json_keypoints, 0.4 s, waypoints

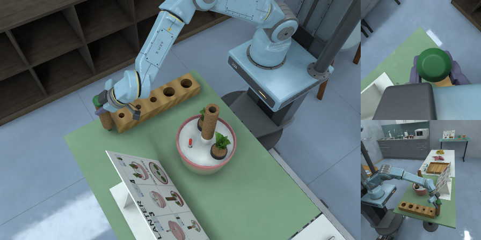R 791 -50 163, 61 -36 -70, -51 -86 0, 40. Camera 882 530 1011, -30 -41 -86, -83 56 2
{"arm": {"points": [718.0, -5.9, 248.0, 806.3, -24.1, 163.4, 775.7, -75.1, 163.4]}}

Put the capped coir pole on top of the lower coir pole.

{"arm": {"points": [717.8, -5.6, 247.9, 803.7, -27.6, 163.3, 777.8, -70.8, 163.3]}}
